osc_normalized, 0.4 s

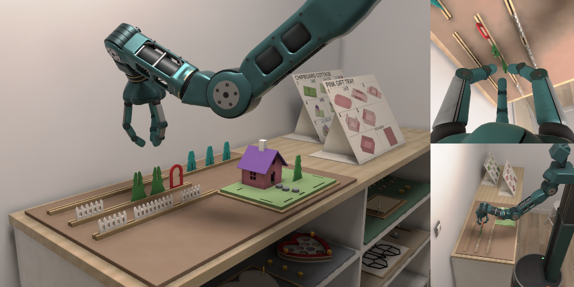R 596 13 968, -2 -10 -100, -38 92 -8, 24, tips 0 -20 153, 17 10 152, -18 10 153. Base. Camera -107 744 1193, 56 -80 -23, -82 -57 -1

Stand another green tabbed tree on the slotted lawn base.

[0.113, 0.145, -0.274, -0.014, -0.004, 0.012, 0.67, 0.000, 0.000, 0.000, 0.000, 0.000, 0.000, 0.000, 0.000, 0.000, 0.000, 0.000, 0.000]
